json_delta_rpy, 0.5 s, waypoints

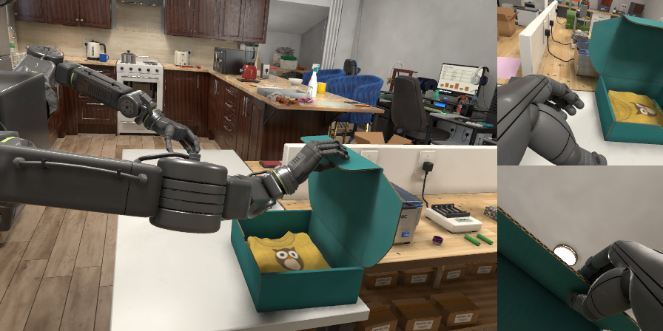R 723 -36 1082, 100 -2 -8, 8 0 100, 2, tips 13 34 103, 18 49 105, 4 49 104, -10 49 103, -23 51 91. L 430 273 1002, 20 -74 -64, -97 -26 0, 59, tips 12 -4 105, 18 -75 106, 3 -75 105, -11 -75 102, -23 -76 91. Base. Camera 310 -720 1302, 28 91 -31, 96 -27 9

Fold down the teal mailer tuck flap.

{"right": {"position": {"x": -5.1, "y": -0.4, "z": 6.0}, "rotation": {"roll": 0.0, "pitch": 4.9, "yaw": -0.2}, "grip": 0.26, "thumb": {"thumb_x": 0.0, "thumb_y": -8.1, "thumb_z": 1.1}, "index": {"index_x": 0.1, "index_y": 7.4, "index_z": 0.3}, "middle": {"middle_x": 0.0, "middle_y": 8.4, "middle_z": 0.3}, "ring": {"ring_x": -0.1, "ring_y": 8.7, "ring_z": -0.4}, "little": {"little_x": 0.1, "little_y": 5.8, "little_z": 0.0}}, "left": {"position": {"x": 0.3, "y": 0.2, "z": -0.1}, "thumb": {"thumb_x": 0.0, "thumb_y": -0.1, "thumb_z": 0.0}, "index": {"index_x": 0.0, "index_y": -0.1, "index_z": 0.0}, "middle": {"middle_x": 0.0, "middle_y": -0.1, "middle_z": 0.0}, "ring": {"ring_x": 0.1, "ring_y": 0.7, "ring_z": 0.0}, "little": {"little_x": -0.1, "little_y": -0.8, "little_z": 0.1}}, "base": {"forward": 0.1, "left": 0.1, "turn_left": 0.0}}
